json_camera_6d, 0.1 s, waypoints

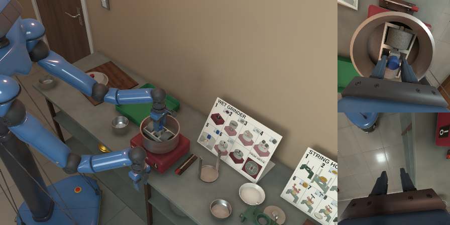R -135 347 1603, 0 72 69, 70 -49 52, 36. L -49 76 1784, 0 73 69, -62 54 -57, 41. Base. Camera 2278, 0 -72 -69
{"right": {"position": [-0.135, 0.347, 1.603], "rotation": [-0.715, -0.482, 0.506, 0.699, -0.494, 0.516], "gripper": 0.036}, "left": {"position": [-0.049, 0.076, 1.784], "rotation": [0.783, 0.430, -0.449, -0.622, 0.538, -0.570], "gripper": 0.041}, "base": [0.000, 0.000, 0.000]}

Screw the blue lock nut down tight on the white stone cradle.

{"right": {"position": [-0.135, 0.347, 1.602], "rotation": [-0.715, -0.482, 0.506, 0.699, -0.494, 0.516], "gripper": 0.036}, "left": {"position": [-0.049, 0.075, 1.784], "rotation": [0.884, 0.323, -0.336, -0.467, 0.608, -0.643], "gripper": 0.001}, "base": [0.000, 0.000, -0.001]}
